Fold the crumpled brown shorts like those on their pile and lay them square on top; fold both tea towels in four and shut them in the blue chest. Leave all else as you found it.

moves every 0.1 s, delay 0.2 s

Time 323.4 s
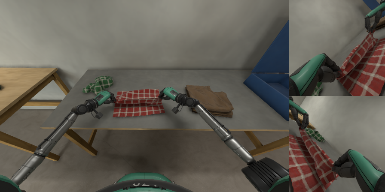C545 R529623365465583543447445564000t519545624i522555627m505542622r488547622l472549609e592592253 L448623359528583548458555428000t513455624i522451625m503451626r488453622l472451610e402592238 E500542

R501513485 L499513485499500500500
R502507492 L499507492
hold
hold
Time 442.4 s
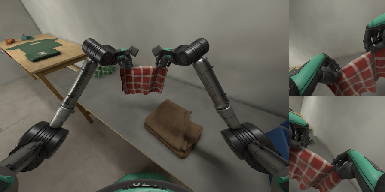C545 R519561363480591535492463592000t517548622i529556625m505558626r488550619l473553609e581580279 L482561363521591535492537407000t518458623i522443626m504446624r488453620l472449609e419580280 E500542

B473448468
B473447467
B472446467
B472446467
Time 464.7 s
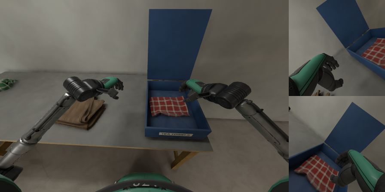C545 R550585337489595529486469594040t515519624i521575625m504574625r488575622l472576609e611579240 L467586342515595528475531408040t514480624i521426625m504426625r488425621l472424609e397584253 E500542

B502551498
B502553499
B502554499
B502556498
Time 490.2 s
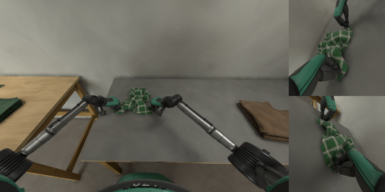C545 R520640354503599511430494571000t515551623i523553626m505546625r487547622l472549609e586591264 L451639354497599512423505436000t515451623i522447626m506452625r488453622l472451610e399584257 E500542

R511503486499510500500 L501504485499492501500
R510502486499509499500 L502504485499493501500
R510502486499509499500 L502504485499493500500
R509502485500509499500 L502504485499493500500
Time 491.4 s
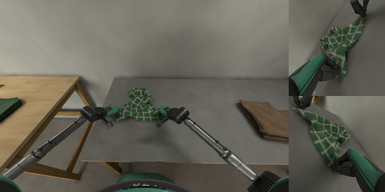C545 R530640337507599510459494591000t515551623i523553626m505546625r487547622l472549609e593595245 L453639337494599511446506416000t515451623i522447626m506452625r488453622l472451610e395587241 E500542

R504502486499506500500 L503503488499495500500
R502502490500505500500 L502503491499496501500
R501502495
hold
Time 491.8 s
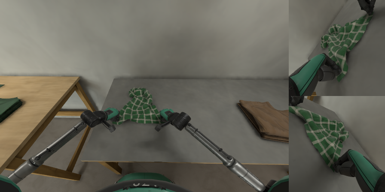C545 R531640331508599508468494595000t515551623i523553626m505546625r487547622l472549609e593596240 L454639332494599510452506412000t515451623i522447626m506452625r488453622l472451610e396588237 E500542

R501502499499500499500
hold
hold
hold
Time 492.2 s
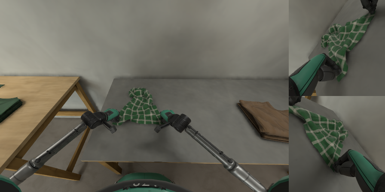C545 R531640330508599509469494595000t515551623i523553626m505546625r487547622l472549609e593596239 L454639332493599510453506412000t515451623i522447626m506452625r488453622l472451610e396588237 E500542

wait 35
R502502498500501500500 L499503497500498500500
R504502497500503500500 L499503495500496500500
R506502496499504499500 L498503494500495500500
R506503495499504499500 L498503494499495501500
R505503495499503500500 L498503495499495501500
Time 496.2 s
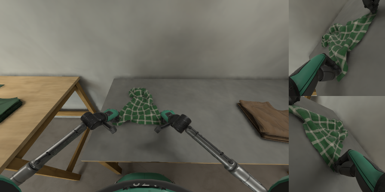C545 R532640329508599509472494596000t515551623i523553626m505546625r487547622l472549609e593596238 L454639331493599510456506410000t515451623i522447626m506452625r488453622l472451610e397589235 E500542

R505503495500503500500 L499503496499495500500
R504503497 L499503497
hold
hold
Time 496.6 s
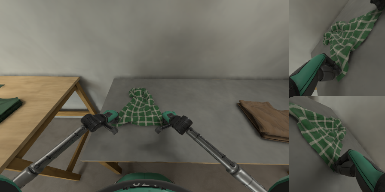C545 R534640328508599508476494597000t515551623i523553626m505546625r487547622l472549609e593596236 L453639329493599509462506408000t515451623i522447626m506452625r488453622l472451610e398590233 E500542

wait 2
B493500500
B480500500
B464500500
B451500499
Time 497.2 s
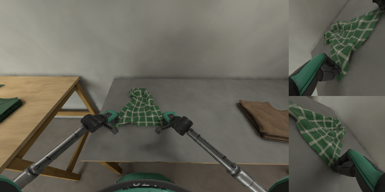C545 R534640327508599508476494597000t515551623i523553626m505546625r487547622l472549609e594596233 L453639329493599509463506407000t515451623i522447626m506452625r488453622l472451610e398589230 E500542

B441500499
B438500499
B441500500
B448500500
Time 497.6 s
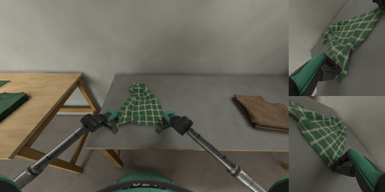C545 R534640328508599508476494597000t515551623i523553626m505546625r487547622l472549609e594596233 L453639329493599509463506407000t515451623i522447626m506452625r488453622l472451610e398590230 E500542

B459500500
B473500499
hold
hold
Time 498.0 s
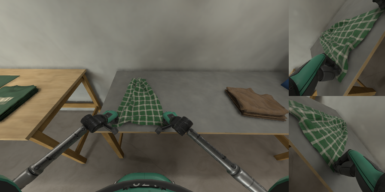C545 R534640328509599509476494597000t515551623i523553626m505546625r487547622l472549609e594596236 L453639329493599509463506407000t515451623i522447626m506452625r488453622l472451610e398590233 E500542

hold
hold
L499503499
L499503498500500501500
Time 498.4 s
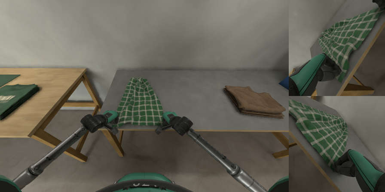C545 R534640327508599508476494597000t515551623i523552626m505546625r487547622l472549609e594596235 L453639329493599509463506407000t515451623i522448626m506452625r488453622l472451610e398589232 E500542

hold
L500503500
hold
hold
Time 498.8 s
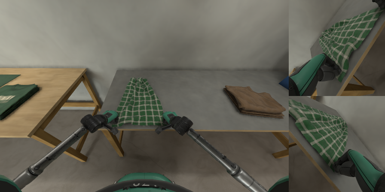C545 R534640328508599508476494597000t515551623i523552626m505546625r487547622l472549609e594596236 L453639329492599509463506407000t515451623i522447626m506452625r488453622l472451610e398590233 E500542

R500500500500500500500 L500500500500500500500
hold
hold
hold
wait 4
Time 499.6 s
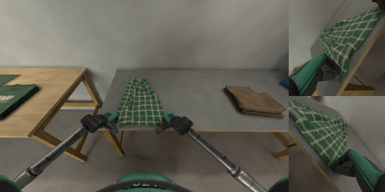C545 R534640327508599508476494597000t515551623i523552626m505546625r487547622l472549609e594596236 L453639329492599509463506407000t515451623i522447626m506452625r488453622l472451610e398590233 E500542

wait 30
R500495501
R501491502499500500500 L500501500
R500491509
R499497515
R499503513 L500502500
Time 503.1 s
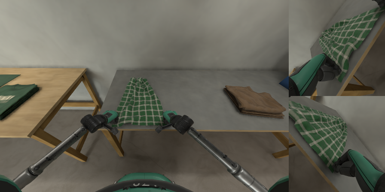C545 R535637329508599508476495597000t515551623i523552626m505546625r487547622l472549609e594595237 L453639329492599509463506407000t515451623i522447626m506452625r488453622l472451610e398590233 E500542

R500507506t500493501i498498499m499504500r500504500l500504500
R500507501t499492501i499499500
R500507500t499492500m499504501 L500503499
R500505500t499496499i500496499
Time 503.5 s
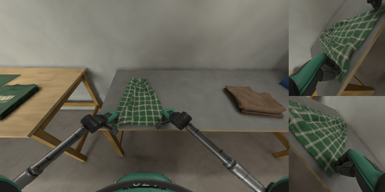C545 R534639332508599507476495597000t515548623i522555627m504547624r487550622l472552609e592596239 L453639329493599510463506407000t515451623i522447626m506452625r488453622l472451610e398590233 E500542

Rt500510496i499488496m500497500r500496500l500496501
R500503495t502525490i498481492m500493498 L500503496
R501502490t505537481i496475488m501490495 L499503493499499500500
R502502488t506536480 L499503491
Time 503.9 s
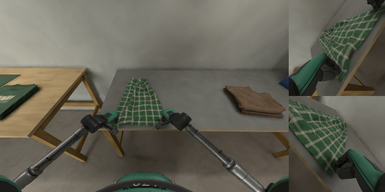C545 R534640332508599508476494597000t514548623i520553626m503545625r487548622l472550610e592596239 L453639328493599510463506407000t515451623i522447626m506452625r488453622l472451610e398590232 E500542

R502502488t507536479i503472487 L499503491499499501500
R500502487t506535480i498471487m501490494 L499503491499499501500
R500502487i497472487 L499503491
R501502487 L499503491499499500500
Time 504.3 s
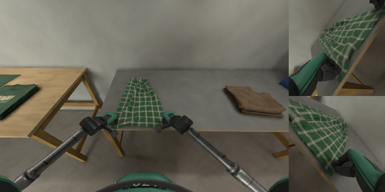C545 R535640327508599508476494597000t515551623i522554627m505546625r487547622l472548610e594596235 L453639325492599509464506407000t515451623i522447626m506452625r488453622l472451610e397589230 E500542

R501502487 L499503491
R501502487 L499503491499499500500
R501502488 L500503491499499501500
R501502492 L500503494
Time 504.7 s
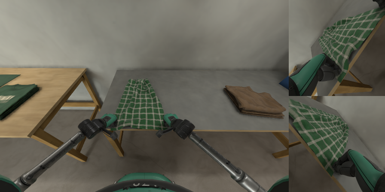C545 R535640322508599508476494597000t514551623i522553627m504546625r487547622l472548610e595595232 L453639322493599509465506406000t515451623i522447626m506452625r488453622l472451610e396588227 E500542

hold
hold
hold
hold
hold
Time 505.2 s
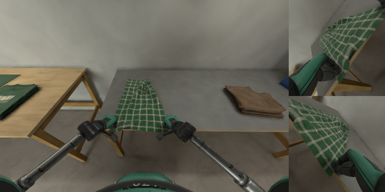C545 R535640321508599508476494597000t514551623i522553627m504546625r487547622l472548610e596594230 L453639321492599509466505406000t515451623i522447626m506452625r488453622l472451610e396588226 E500542

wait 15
R500500499i496475489 L499502499
R500492498t505528484i497479490m501494495r500503500l500503500 L499493499t504472484i497519490m499507495r499497500l500497500
R501482498501500500500t502504496i498495497m500509501r499511501l498512501 L500482498501499499500t502495496i499504497m499495499r500492500l498489501
R501476495506501504500t501479501i500513500m499519501r499521501l499519501 L500475495506497495500t500519501i500487500m499484501r499483501l499479500
R501477491510503507500t501476502i499516499m499525503r500521500l501521500 L499477491510495491500t500526502i498483500m499481502r500481500l500480500
R501485492508502506500t501477503i500514499m500520502l502514499 L499486492508496493500t500527503i499486500m499485502r501487500l502487499
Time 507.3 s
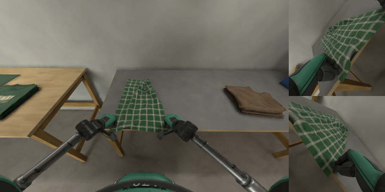C545 R535634319507599511476491597000t515550622i522557627m504552624r487557623l471559611e598593228 L453633320494599511467509406000t515451622i523444626m505448624r487445622l471441610e394586224 E500542

R500494496504501503500t499484501i499508499m501509499r501507499l502506499 Li499491500m499489500r501491499l502493499
Rl500503499 Lt500506500i499497499r500495500
R500501502
Rt500498500
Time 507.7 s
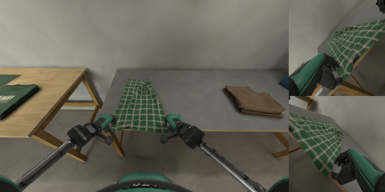C545 R535631318501598518479482596032t515524625i521571625m504571625r488572622l473573610e599592224 L453630318500598518472518406033t515477625i521429626m504430625r488430621l473426609e394585219 E500542

hold
B496500500
B486500500
B471500500
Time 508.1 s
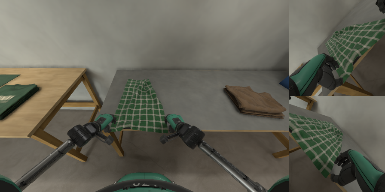C545 R535631318501598518479483596034t515522625i521571625m504572625r488572622l472574609e599592224 L453630318500598518472517406034t515478625i521429625m504428625r487428622l473426609e394585218 E500542

B456500501
B444500501
B438500501
B438499501
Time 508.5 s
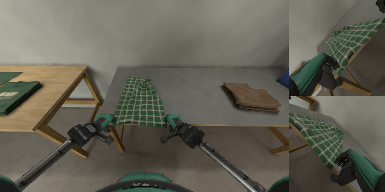C545 R535631318501598518479483596034t515522625i521571625m504572625r488572622l472574609e599592223 L453630318500598518472517406034t515478625i521429625m504428625r487428622l473426609e394585218 E500542

B443499501
B452500501
B465500500
B480500500
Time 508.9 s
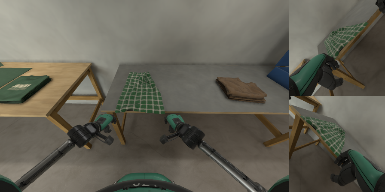C545 R535630318501598518479482596034t515522625i521571625m504572625r488572622l472574609e599592225 L453630319500598518472518406034t515478625i521429625m504428625r487428622l473426609e393585220 E500542

hold
hold
hold
hold
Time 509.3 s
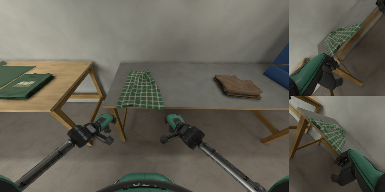C545 R535631318501598518479482596034t515522625i521571625m504572625r488572622l472574609e599592224 L453630318500598518472518406034t515478625i521429625m504428625r487428622l473426609e394585219 E500542

hold
hold
hold
hold
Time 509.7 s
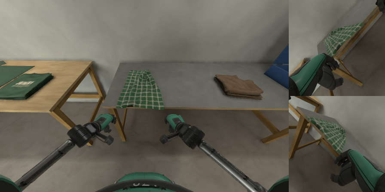C545 R535631318501598518479482596034t515522625i521571625m504572625r488572622l472574609e599592224 L453630319500598518472517406034t515478625i521429625m504428625r487428622l473426609e394585219 E500542

hold
hold
hold
Re509494508
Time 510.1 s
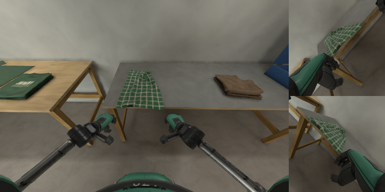C545 R535631318501598518479483596034t515522625i521571625m504572625r488572622l472574609e599592224 L453630318500598518472517406034t515478625i521429625m504428625r487428622l473426609e394585219 E500542

R499500500e517487517
Re521483521
Re518483520
R500500501502500501500 L500501501503500499500
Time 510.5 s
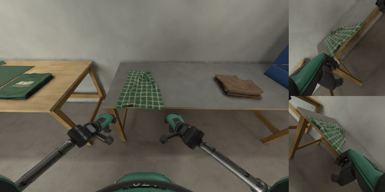C545 R535631318501598518479482596034t515522625i521571625m504572625r488572622l472574609e605588229 L453630318500598518472517406034t515478625i521429625m504428625r487428622l473426609e394585219 E500542

R500501502506500502500e506494499 L500501501506499498500
R499503504510500503500 L500503503510498497500
R499504507514500504500 L500504506514497495500
R499505511516501505500 L499506510516497495500
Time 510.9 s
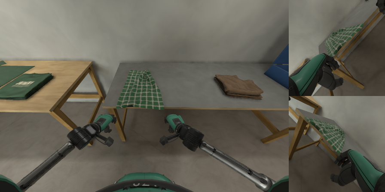C545 R535631319499597526480475595034t515522625i521571625m504572625r488572622l472574609e608585230 L453630319502597526473525407034t515478625i521429625m504428625r487428622l473426609e395586215 E500542

R498506513517501505500 L499507512516498495500
R499508515517501505500 L499509515516498495500
R499509517516500504500 L500510517516497494500
R500509519517501504500 L500510519516497494500
